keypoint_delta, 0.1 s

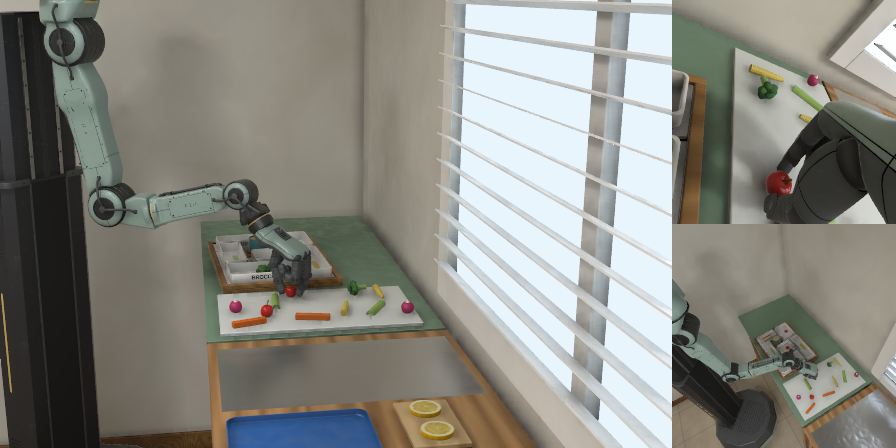R -109 710 2130, 0 100 0, 92 0 -39, 14, tips 19 32 148, 21 77 150, 8 52 88, -13 49 78. Base. Camera 743, 0 25 97, 100 0 0

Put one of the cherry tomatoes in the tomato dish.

R499472505513500494488500506t500504499i500496499m500500496r500500496 B500500500
